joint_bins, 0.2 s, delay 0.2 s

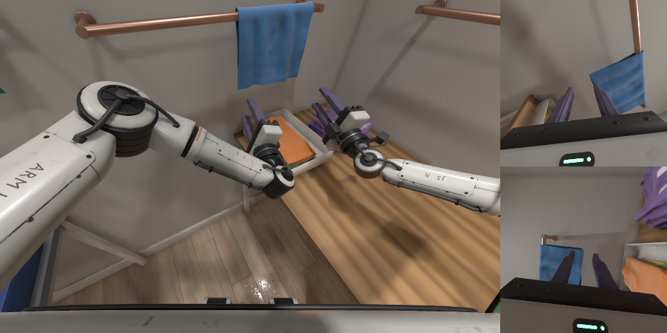R joints 63 58 -88 104 -53 -42 41, 664 -225 1003, 96 25 14, 11 12 -99, 44. L joints 91 -7 -124 87 8 -108 17, 613 6 991, 96 26 11, -2 -32 95, 50. Torso joints 314. Base. Head 0 50. Camera 147 0 1278, 64 0 -77, 0 -100 0

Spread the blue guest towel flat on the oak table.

131 115 124 106 96 125 156 88 117 124 130 110 107 127 134 93 128 128 128 128 128 128
